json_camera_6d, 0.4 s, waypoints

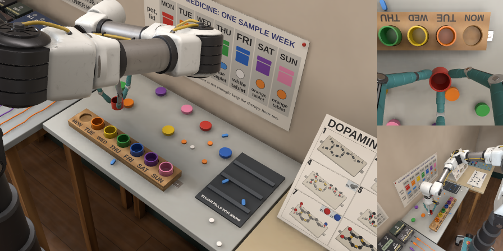R -219 -75 1425, -2 73 69, -34 -65 68, 32, tips 0 -22 198, 19 12 199, -20 12 199. Base. Camera 1805, 2 -73 -68
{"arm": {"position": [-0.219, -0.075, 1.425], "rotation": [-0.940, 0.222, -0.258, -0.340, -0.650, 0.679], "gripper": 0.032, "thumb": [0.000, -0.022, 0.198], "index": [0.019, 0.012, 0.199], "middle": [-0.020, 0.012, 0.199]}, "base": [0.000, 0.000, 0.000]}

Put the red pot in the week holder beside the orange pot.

{"arm": {"position": [-0.315, -0.054, 1.427], "rotation": [-0.940, 0.219, -0.260, -0.340, -0.651, 0.679], "gripper": 0.017, "thumb": [0.000, -0.007, 0.194], "index": [-0.001, 0.001, 0.192], "middle": [-0.001, -0.001, 0.192]}, "base": [0.000, 0.000, 0.000]}
